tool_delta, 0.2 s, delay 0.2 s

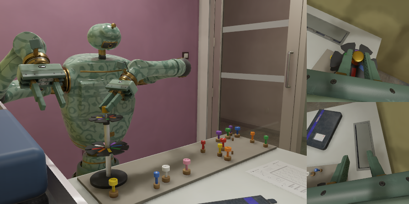R -263 119 654, 46 71 -54, -76 -1 -65, 40. L -167 175 879, -51 59 -63, -78 0 63, 24. Base. Camera 458, 0 18 98, 100 1 0

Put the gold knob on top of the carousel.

R500500500 L485500510500500500476 B500500500
